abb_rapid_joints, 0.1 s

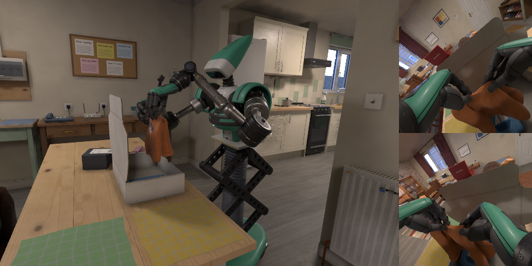R joints 64 15 -47 105 41 -59 88, 540 147 1079, 0 88 -47, 100 0 -1, 2, tips 15 36 126, 22 52 126, 5 54 127, -13 49 122, -27 49 110. L joints 69 50 -32 119 48 -96 42, 543 215 1090, 21 0 -98, -98 0 -21, 0, tips 15 -37 125, 22 -49 125, 8 -50 126, -12 -47 122, -27 -49 109. Torso joints 219. Base. Camera 780 1028 1205, -46 -86 -21, -88 47 3
T_ROB_R: MoveAbsJ [63.5,15.3,-47.5,104.6,40.9,-58.7,88.2], vmax, fine, tool0;
T_ROB_R: g_MoveTo 1.9;
T_ROB_R: Set_thumb [15.0,36.0,126.0];
T_ROB_R: Set_index [22.2,52.0,126.2];
T_ROB_R: Set_middle [5.1,53.8,127.0];
T_ROB_R: Set_ring [-12.6,48.6,122.3];
T_ROB_R: Set_little [-27.1,49.3,109.6];
T_ROB_L: MoveAbsJ [68.9,49.9,-32.0,118.8,47.9,-95.6,42.0], vmax, fine, tool0;
T_ROB_L: g_MoveTo 0.0;
T_ROB_L: Set_thumb [14.8,-37.2,124.5];
T_ROB_L: Set_index [21.9,-49.3,125.4];
T_ROB_L: Set_middle [8.4,-50.4,126.5];
T_ROB_L: Set_ring [-12.2,-47.3,122.2];
T_ROB_L: Set_little [-27.2,-49.2,108.7];
Set_torso [219.1];
Set_base [0.0,0.0,0.0];

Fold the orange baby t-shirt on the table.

T_ROB_R: MoveAbsJ [64.1,15.2,-47.1,104.5,41.4,-59.3,88.1], vmax, fine, tool0;
T_ROB_R: g_MoveTo 0.0;
T_ROB_R: Set_thumb [20.6,80.0,103.1];
T_ROB_R: Set_index [18.2,28.7,115.3];
T_ROB_R: Set_middle [5.0,40.2,119.8];
T_ROB_R: Set_ring [-12.3,47.0,121.6];
T_ROB_R: Set_little [-27.0,49.3,109.6];
T_ROB_L: MoveAbsJ [70.1,49.3,-31.9,118.1,48.3,-96.4,41.6], vmax, fine, tool0;
T_ROB_L: Set_thumb [20.6,-75.6,103.8];
T_ROB_L: Set_index [18.5,-28.2,115.3];
T_ROB_L: Set_middle [4.7,-38.5,119.9];
T_ROB_L: Set_ring [-12.2,-47.7,122.0];
T_ROB_L: Set_little [-27.1,-49.6,109.2];
Set_base [0.1,-0.2,0.0];
